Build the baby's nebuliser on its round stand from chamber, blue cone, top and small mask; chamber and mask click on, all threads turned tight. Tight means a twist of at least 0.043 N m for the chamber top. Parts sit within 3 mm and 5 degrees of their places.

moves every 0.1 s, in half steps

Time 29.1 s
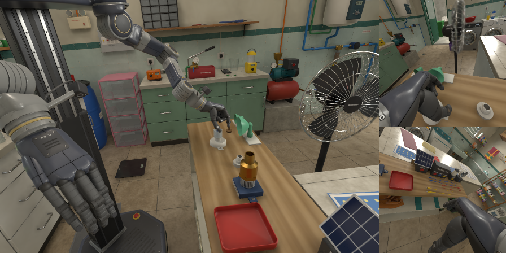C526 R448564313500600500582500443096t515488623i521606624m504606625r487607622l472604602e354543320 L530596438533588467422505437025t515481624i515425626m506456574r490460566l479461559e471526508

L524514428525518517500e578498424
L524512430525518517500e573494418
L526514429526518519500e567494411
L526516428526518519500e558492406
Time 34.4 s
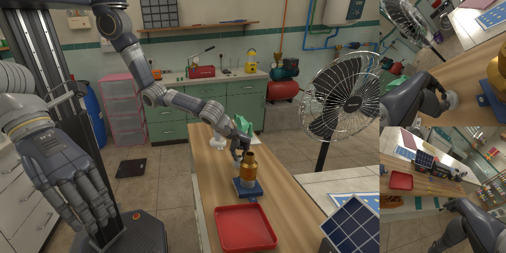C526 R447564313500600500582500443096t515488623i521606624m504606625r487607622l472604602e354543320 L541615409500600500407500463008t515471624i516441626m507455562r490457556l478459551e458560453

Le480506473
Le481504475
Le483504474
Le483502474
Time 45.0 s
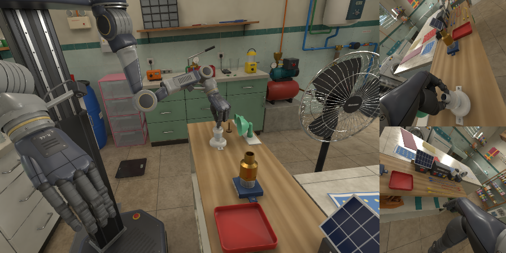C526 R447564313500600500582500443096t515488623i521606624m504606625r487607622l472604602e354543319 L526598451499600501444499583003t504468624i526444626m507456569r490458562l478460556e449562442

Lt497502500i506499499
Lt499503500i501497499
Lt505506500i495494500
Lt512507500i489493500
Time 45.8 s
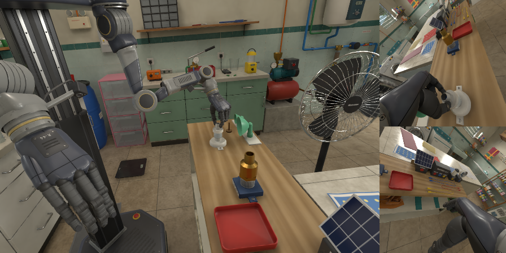C526 R447564313500600500582500443096t515488623i521606624m504606625r487607622l472604602e354543319 L527599451499600501444498583011t517473624i516439625m507456569r490458562l478460556e449562442

Lt501479495i503521494
Lt497481495i503520493
Lt496480494
Li504520492
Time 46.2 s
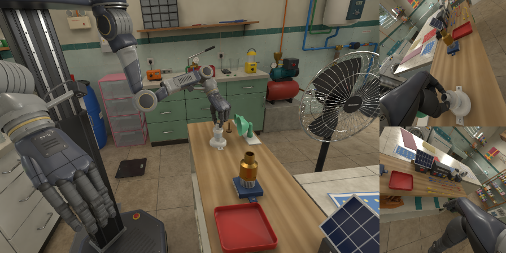C526 R447564313500600500582500443096t515488623i521606624m504606625r487607622l472604602e354543319 L526599451499600501444499583008t515472624i516442626m507456569r490458562l478460556e449562442

Lt499479494
Lt501478494
Lt503477494i501520491
Lt504477495i499520492
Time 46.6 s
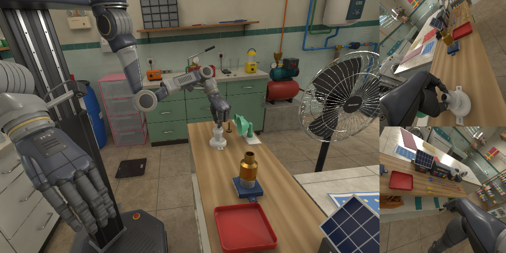C526 R447564313500600500582500443096t515488623i521606624m504606625r487607622l472604602e354543319 L526599451499600501444499583006t509470624i522443626m507456569r490458562l478460556e448562442

Li497521492
Li494520492
Lt497498499i509503499
Lt494500500i509501499
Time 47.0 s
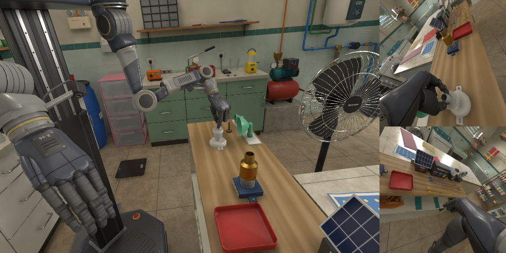C526 R447564313500600500582500443096t515488623i521606624m504606625r487607622l472604602e354543319 L526599451499600501444499583004t506469625i524444626m507456569r490458562l478460556e449562442

Lt496501500i506499499
Lt502504500i499495500
Lt509506500i491493500
Lt514506500i487494500
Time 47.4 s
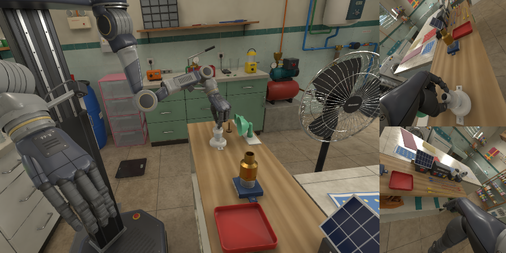C526 R448564313500600500582500443096t515488623i521606624m504606625r487607622l472604602e354543319 L527599451499600501444498583009t505472625i527440626m507456569r490458562l478460556e449562442

Lt513503500i489498500
Lt508495499i495506499
Lt503485496i500515496
Lt501479494i503521493
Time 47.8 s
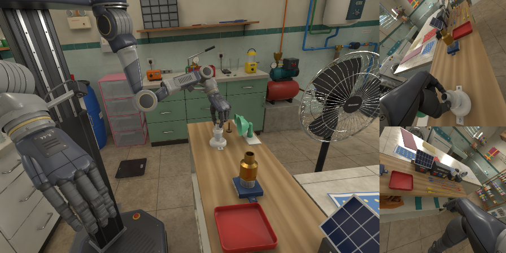C526 R447564313500600500582500443096t515488623i521606624m504606625r487607622l472604602e354543319 L527599451499600501444498583010t517473624i516440625m507456569r490458562l478460556e449562442

Lt496480495i503520493
hold
Lt497480494i503520492
Lt500479494
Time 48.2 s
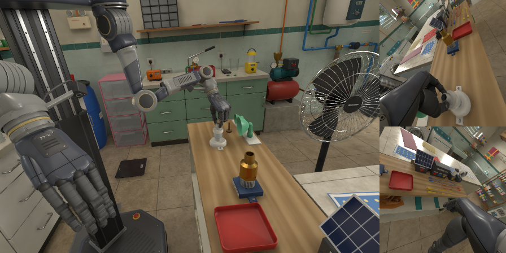C526 R447564313500600500582500443096t515488623i521606624m504606625r487607622l472604602e354543319 L526599451499600501444498583008t511471624i519442626m507456569r490458562l478460556e448562442

Lt501478494i502520492
Lt503478494i499520491
Lt504477495i499520492
Lt505477495i502520493
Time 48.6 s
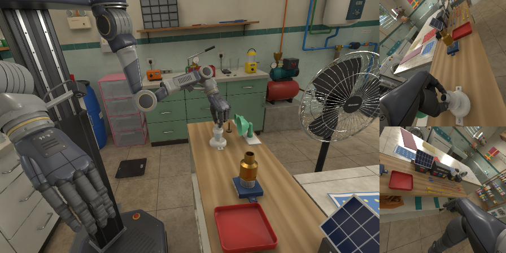C526 R447564313500600500582500443096t515488623i521606624m504606625r487607622l472604602e354543319 L526599451499600501444498583006t509470625i520442626m507456569r490458562l478460556e448562442

hold
Lt497497499i505503499
Lt496502500i503499500
Lt496503500i502498499
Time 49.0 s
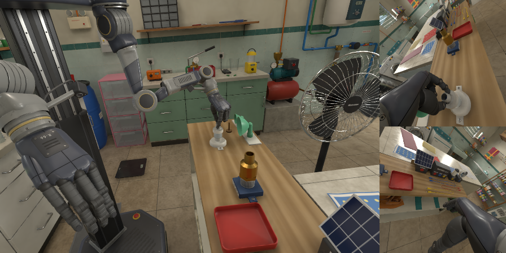C526 R447564313500600500582500443096t515488623i521606624m504606625r487607622l472604602e354543319 L526599451499600501444499583003t503468624i529445626m507456569r490458562l478460556e449562442

Lt500505500i499496500
Lt506507500i493494500
Lt513507500i488493500
Lt514505500i488495500
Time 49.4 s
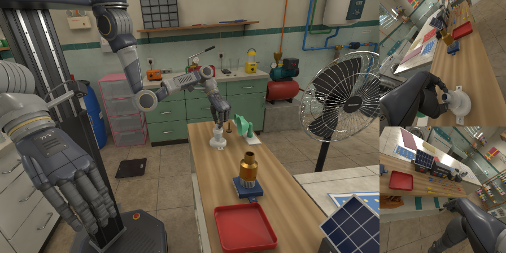C526 R447564313500600500582500443096t515488623i521606624m504606625r487607622l472604602e354543319 L527599451499600501444498583011t508474624i523439626m507456569r490458562l478460556e449562442

Lt510498499i493502499
Lt504488498i498512498
Lt501480496i502520495
Lt496480495i503521493
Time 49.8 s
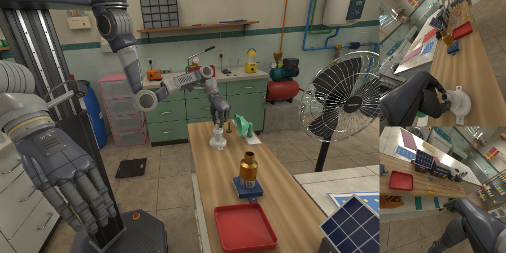C526 R447564313500600500582500443096t515488623i521606624m504606625r487607622l472604602e354543319 L527599451499600501444498583008t517472624i516441626m507456569r490458562l478460556e449562442

hold
Lt497480494
Lt499479494i503520492
Lt501478494i504520491
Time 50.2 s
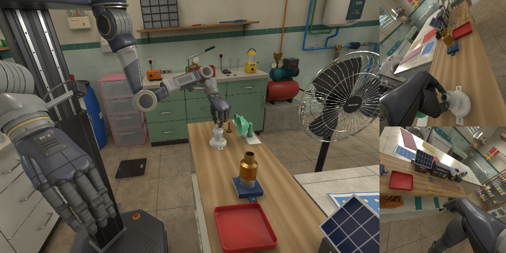C526 R447564313500600500582500443096t515488623i521606624m504606625r487607622l472604602e354543319 L526599451499600501444498583008t512472624i516442626m507456569r490458562l478460556e448562442

Li504520492
L501500504t502477494
Lt505478495i497520492
hold
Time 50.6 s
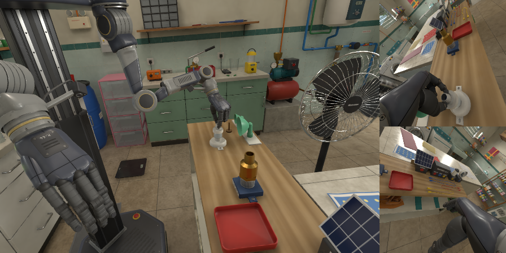C526 R447564313500600500582500443096t515488623i521606624m504606625r487607622l472604602e354543319 L526599451499600501444498583002t506467624i527445626m507456569r490458562l478460556e448562442

Lt497497500i503504499
Lt498502500i500498500
Lt497504501i502497500
Lt499504500i501497500
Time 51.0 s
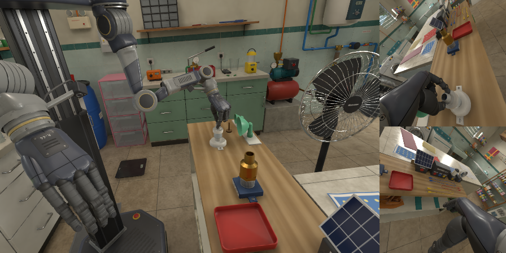C526 R447564313500600500582500443096t515488623i521606624m504606625r487607622l472604602e354543319 L526599451499600501444498583003t503468624i529445625m507456569r490458562l478460556e449562442

Lt504506500i496495500
Lt510507500i489493500
Lt514506500i486494500
Lt511502500i490499500
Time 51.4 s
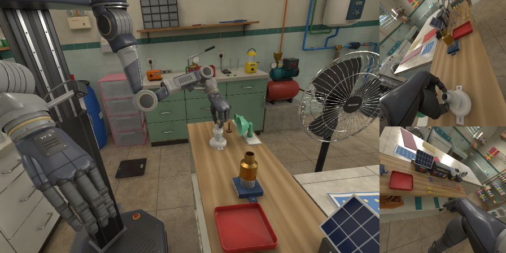C526 R447564313500600500582500443096t515488623i521606624m504606625r487607622l472604602e354543319 L527599451499600501444498583014t513475624i518437625m507456569r490458562l478460556e449562442

Lt507493498i496508498
Lt502483496i501517495
Lt501479495i503521494
Lt497481495i504520493
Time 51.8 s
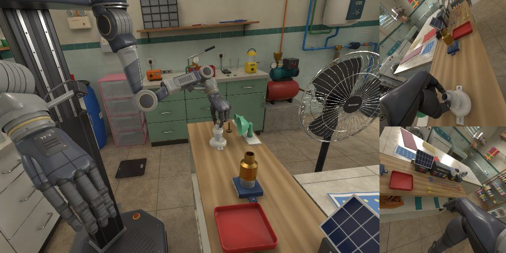C526 R447564313500600500582500443096t515488623i521606624m504606625r487607622l472604602e354543319 L527599451499600501444498583008t517472624i516441625m507456569r490458562l478460556e449562442

Lt497481495
Lt497480494
Lt500479494i500520491
Lt503479494i499520491
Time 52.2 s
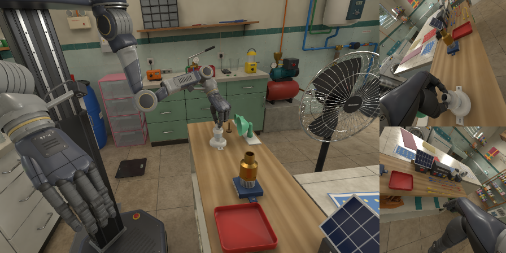C526 R447564313500600500582500443096t515488623i521606624m504606625r487607622l472604602e354543319 L526599451499600501444498583006t510470624i521442626m507456569r490458562l478460556e449562442

Lt504478495
Li499520492
Lt506478496i496520492
Li495520492
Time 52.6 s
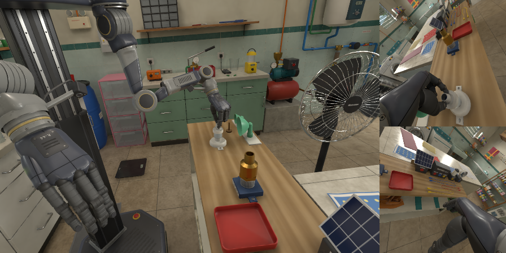C526 R447564313500600500582500443096t515488623i521606624m504606625r487607622l472604602e354543319 L526599451499600501444498583004t506468625i521442626m507456569r490458562l478460556e449562442

Lt498499500i504503499
Lt495500499i510502499
Lt495501499
Lt501504499i501497499
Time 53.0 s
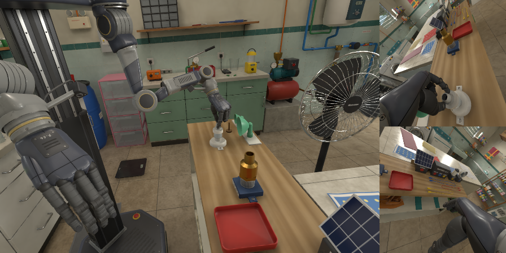C526 R448564313500600500582500443096t515488623i521606624m504606625r487607622l472604602e354543319 L527599451499600501444498583004t502469624i529444625m507456569r490458562l478460556e449562442

Lt508507500i493494500
Lt514507500i488494500
Lt513504500i488496500
Lt508496499i493504499
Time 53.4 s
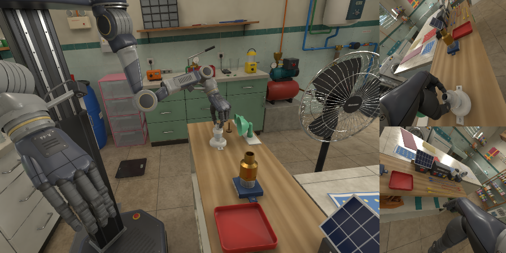C526 R447564313500600500582500443096t515488623i521606624m504606625r487607622l472604602e354543319 L527599451499600501444498583014t516476624i517437625m507456569r490458562l478460556e449562442

Lt503486498i499513497
Lt501479495i503521494
Lt497480495i504521493
hold
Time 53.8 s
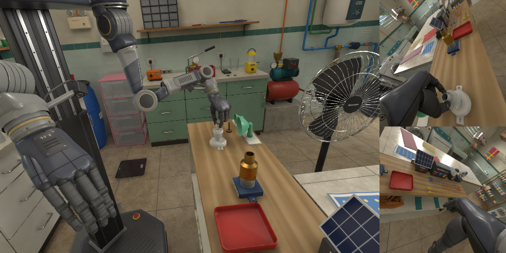C526 R447564313500600500582500443096t515488623i521606624m504606625r487607622l472604602e354543319 L527599451499600501444498583008t516472624i517441626m507456569r490458562l478460556e449562442

hold
Lt501480494
Lt502479494i499520491
Lt503478494
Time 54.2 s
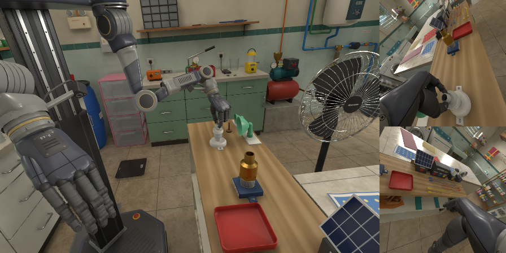C526 R447564313500600500582500443096t515488623i521606624m504606625r487607622l472604602e354543319 L526599451499600501444498583007t509471624i518442626m507456569r490458562l478460556e449562442

Lt504477495i500520492
Li503520493
hold
Lt496497499i504504499
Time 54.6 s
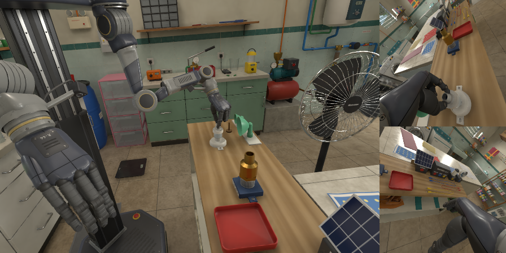C526 R448564313500600500582500443096t515488623i521606624m504606625r487607622l472604602e354543319 L527599451499600501444499582002t508467624i528445626m507456569r490458562l478460556e449562442

Lt495500500i502500499
Lt493501500i502499500
Lt497503500i500497500
Lt504506500i494495500
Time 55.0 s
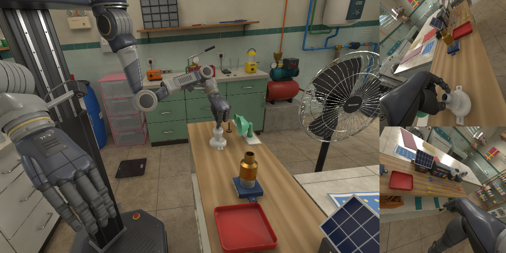C526 R447564313500600500582500443096t515488623i521606624m504606625r487607622l472604602e354543319 L527599451499600501444498583005t502470624i530443626m507456569r490458562l478460556e449562442

Lt512507500i489493500
Lt515505500i487495500
Lt511500499i491500499
Lt505491498i497510498
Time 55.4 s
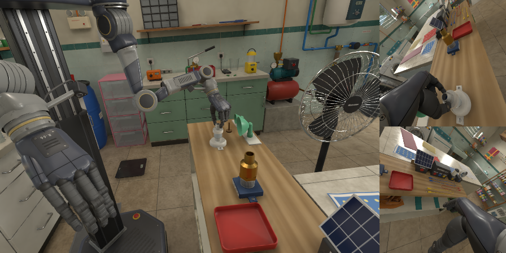C526 R447564313500600500582500443096t515488623i521606624m504606625r487607622l472604602e354543319 L527599451499600501444498583012t517474624i516438625m507456569r490458562l478460556e449562442

Lt502482496i502519495
Lt501479495i503521494
Lt497481495i503520493
Lt497480494i503520492
Li503520491
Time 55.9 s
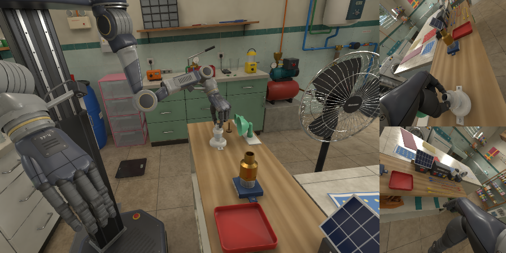C526 R447564313500600500582500443096t515488623i521606624m504606625r487607622l472604602e354543319 L527599451499600501444499583008t515472624i517441626m507456569r490458562l478460556e449562442

Lt498479494i503521491
Lt499478494
Lt499477494
Lt499477494i497521491
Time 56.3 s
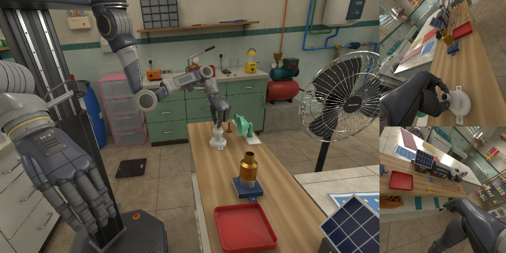C526 R447564313500600500582500443096t515488623i521606624m504606625r487607622l472604602e354543319 L526599451499600501444498583006t515471625i525444626m507456569r490458562l478460556e448562442

Lt500477495i494521492
hold
Lt500486497i494511495
Lt494494498i501503498
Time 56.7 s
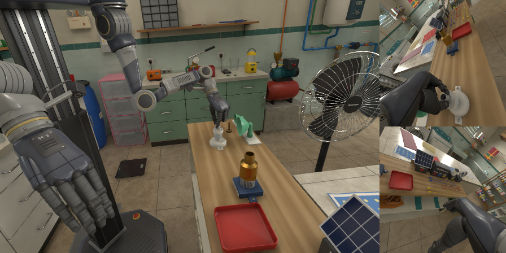C526 R447564313500600500582500443096t515488623i521606624m504606625r487607622l472604602e354543319 L525598451499600502444498583003t511469626i526447626m507456569r490458562l478460556e448562442

Lt490500498i506498499
Lt491501499i503496500
Lt497503499i497494500
Lt508506500i491493500
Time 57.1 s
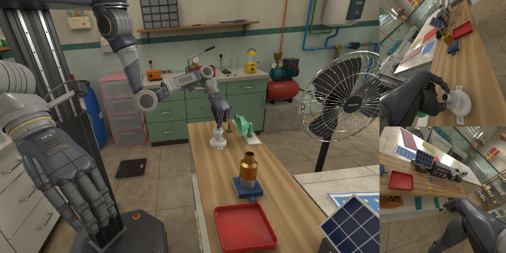C526 R448564313500600500582500443096t515488623i521606624m504606625r487607622l472604602e354543319 L527599451499600502444498583006t503471624i529443625m507456569r490458562l478460556e449562442

Lt512506500i488494500
Lt499499500i501500500
Lt501498500i499498500m500501502r500501501l500500501
Lt503498500i495496500m499501505r500502504l501501503
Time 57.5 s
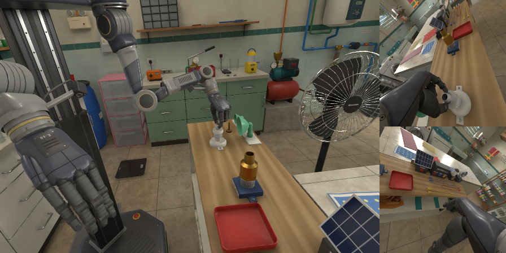C526 R447564313500600500582500443096t515488623i521606624m504606625r487607622l472604602e354543319 L527599451499600501444498583011t509473625i524438625m507456570r490458562l478460556e449562442

Li492495500
Lt504506500i496491501r500500502l501501503
Lt502509499i498491500r500500501
Lt501507500l500500501
